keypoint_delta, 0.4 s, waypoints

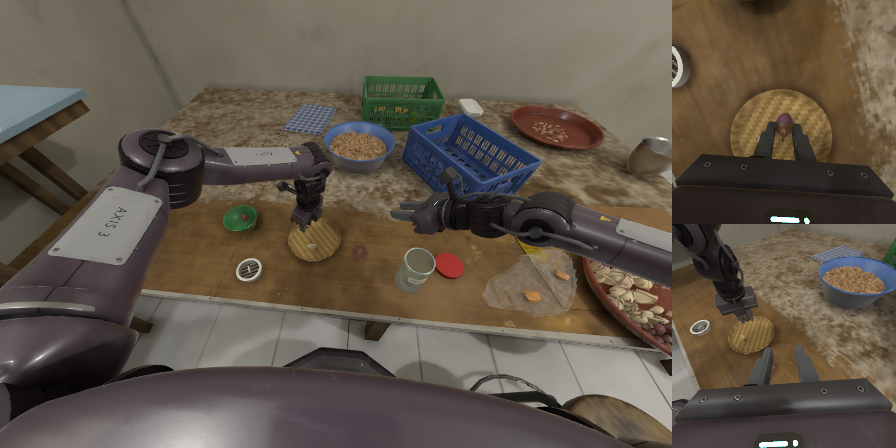R 168 443 390, -57 58 58, 71 0 70, 31. L -104 604 463, -17 98 8, 50 1 87, 24. Base. Head 5 52. Camera 668, 0 79 61, 100 0 0

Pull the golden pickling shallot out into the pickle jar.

R476509503496499493490494499 L471489479568494502543505547 B500500500
